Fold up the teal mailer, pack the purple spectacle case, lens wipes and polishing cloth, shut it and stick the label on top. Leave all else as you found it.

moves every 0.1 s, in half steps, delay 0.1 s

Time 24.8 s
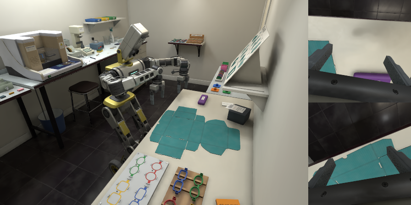C529 R504651532500600500558500582110e447605489 L555659589500600500558500582110e553620659

hold
R500496500 L500496500
R500486500e500484500 L500484500e500484500
R500470500e500468500 L500470500e500468500
R500456500e500458500 L500458500e500458500
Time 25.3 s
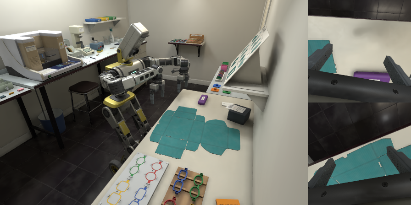C529 R504647532500600500558500582110e447601489 L555655589500600500558500582110e553617659

R500448500e500454500 L500450500e500456498
R500446500e500452502 L500446500e500452498
R500460500e500460500 L500458500e500460500
R500464500e500462500 L500462500e500462500
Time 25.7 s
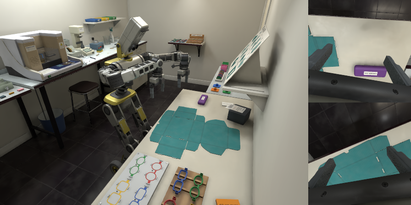C529 R504637532500600500558500582110e447592490 L555644589500600500558500582110e553608659

R500464500e500462500 L500464500e500462500
R500462500e500462500 L500464500e500462500
R500462500e500462500 L500462500e500462500
R500462500e500462500 L500462500e500462500
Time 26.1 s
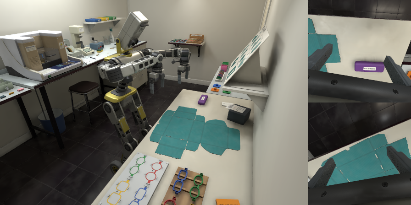C529 R504628532500600500558500582110e447583490 L555636589500600500558500582110e553599659

R500464500e500464500 L500462500e500462500
R500466500e500466500 L500464500e500464500
R500472500e500470498 L500474500e500470500
Re500478498 L500486500e500478502
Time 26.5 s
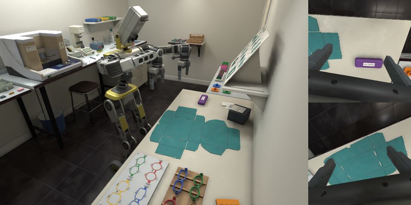C529 R504621532500600500558500582110e447576490 L555629589500600500558500582110e553592659

hold
hold
hold
hold
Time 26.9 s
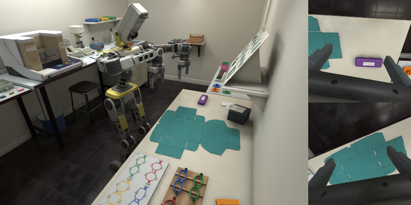C529 R504621532500600500558500582110e447575489 L555629589500600500558500582110e553591660

hold
R500498500 L500500500 B500500496
B500500488
B500500478
B500500469
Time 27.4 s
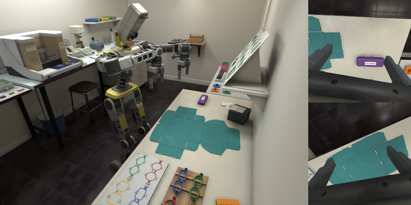C529 R503621531500600500560500580110e445575489 L555629587500600500559500580110e553591658

L498500498 B500500459
R498500500 B500500451
B500500443
L500498498 B500500436
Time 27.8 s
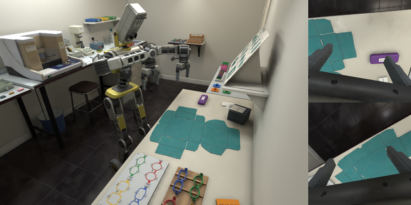C529 R490621522500600500571500570110e426575489 L550629569500600500571500570110e560591638

B500500430
B500500426
R498500498 B500500422
B500500420
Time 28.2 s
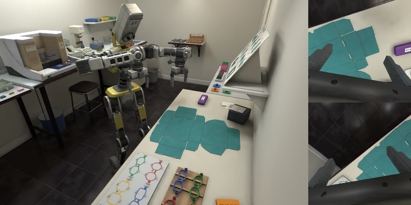C529 R470621512500600500585500553110e400575495 L539629545500600500585500553110e564590610

B500500419
B500500419
L500500500 B500500420
B500500423
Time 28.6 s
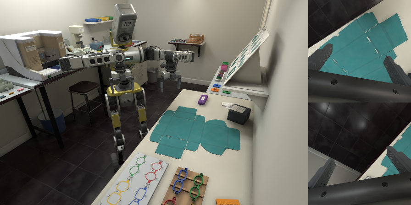C529 R446621507500600500595500531110e374575507 L520629522500600500595500531110e560590580

B500500427
B500500432
B500500438
R502500500 B500500445
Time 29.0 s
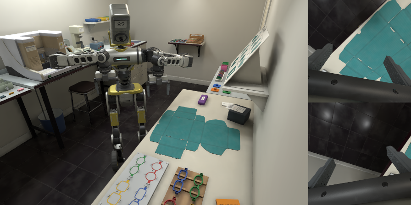C529 R425621507500600500599500511110e354575522 L501629507500600500599500511110e552590555

B500500453
B500500462
L502500502 B500500471
R502500500 B500500481
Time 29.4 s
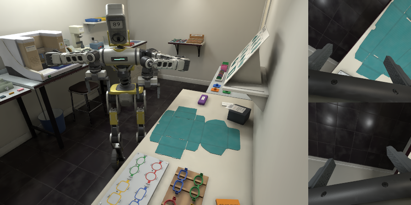C529 R414621509500600500600500500110e346575531 L489629500500600500600500500110e546590543

L502500500 B500500491
hold
L502500500
hold
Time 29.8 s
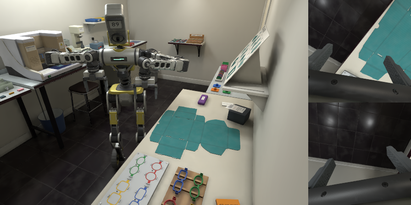C529 R412621510500600500600500497110e344575534 L487629499500600500600500497110e544590540

hold
hold
B505500500
B515500500
B529500501
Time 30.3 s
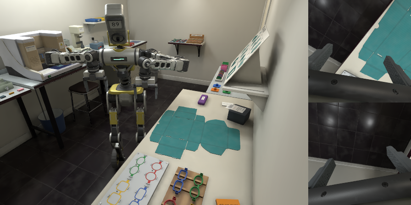C529 R412621509500600500600500497110e344575531 L487628499500600500600500497110e544591538

B541500501
B552500501
B559500501
B562500502
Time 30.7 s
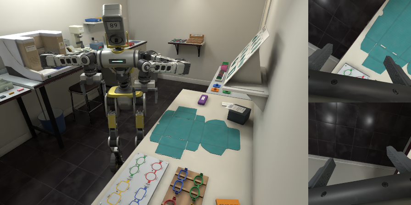C529 R411621490500600500600500497110e344575510 L487628480500600500600500498110e544591517

B563500502
B560500501
B554500501
B545500501
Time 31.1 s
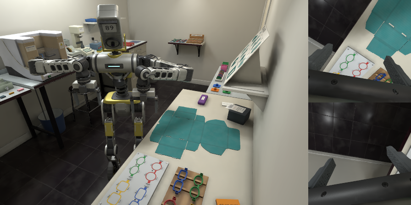C529 R411621466500600500600500498110e343575490 L487629456500600500600500498110e544590497

B534500501
B521500500
hold
hold
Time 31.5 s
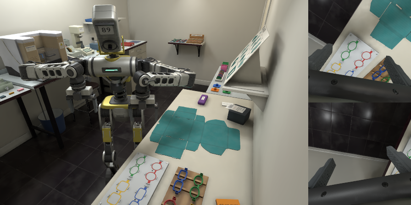C529 R411621450500600500600500498110e343575473 L487629440500600500600500498110e543591481

B500500500
B501500502
B501500508
B501500517
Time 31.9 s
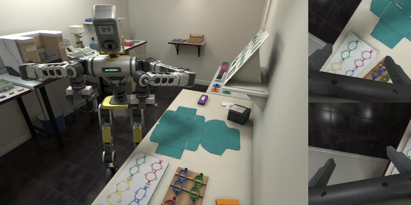C529 R411621450500600500600500498110e343575473 L487629440500600500600500498110e543590482

B501500526
L502500500 B500500534
R502500498 B500500541
B500500548
